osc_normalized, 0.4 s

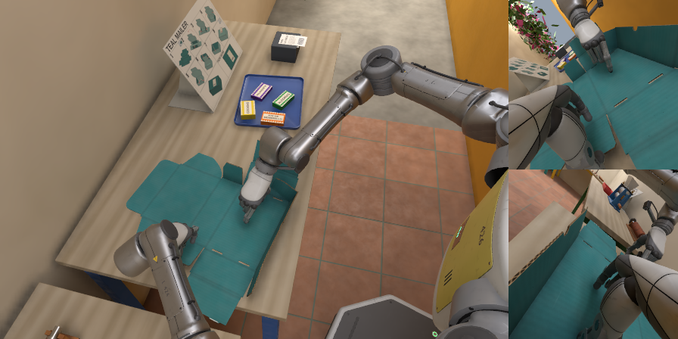R 609 -43 18, 12 1 -99, 4 100 1, 50, tips 11 4 134, 15 93 135, 7 47 72, -11 44 64. L 700 172 27, 0 -6 -100, -11 99 -6, 34, tips 14 -14 123, 17 -82 123, 7 -47 80, -11 -44 72. Base. Camera 283 445 957, 34 -52 -78, -86 -52 -3

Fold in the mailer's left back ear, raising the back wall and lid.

[0.000, 0.000, 0.000, 0.000, 0.000, 0.000, 0.33, 0.000, -0.008, 0.002, 0.000, 0.008, 0.001, 0.000, 0.000, 0.015, 0.000, 0.003, 0.017, -0.003, -0.008, 0.019, 0.034, 0.002, -0.006, 0.65, 0.004, -0.022, -0.010, 0.000, 0.000, 0.000, 0.000, 0.000, 0.000, 0.000, 0.000, 0.000, 0.000, 0.000, 0.000]
